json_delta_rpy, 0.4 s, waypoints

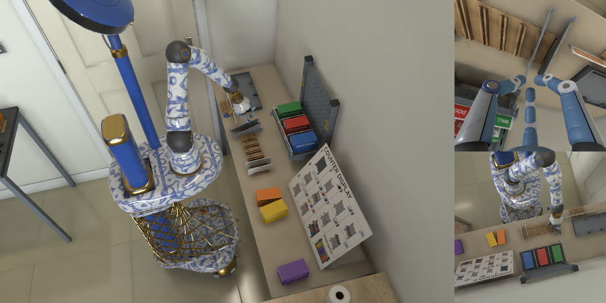R 420 194 925, 30 -3 -95, 23 97 4, 17, tips 0 -17 147, 14 8 146, -14 8 147. Base. Camera 56 -964 2217, 12 60 -79, 95 -29 -8

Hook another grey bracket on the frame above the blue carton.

{"arm": {"position": {"x": -19.9, "y": 2.9, "z": -44.1}, "rotation": {"roll": -2.4, "pitch": -1.3, "yaw": 9.3}, "thumb": {"thumb_x": 0.0, "thumb_y": -0.2, "thumb_z": 0.1}, "index": {"index_x": -0.1, "index_y": -0.3, "index_z": 0.3}, "middle": {"middle_x": -0.2, "middle_y": 0.2, "middle_z": 0.1}}, "base": {"forward": 0.2, "left": 0.1, "turn_left": 0.0}}
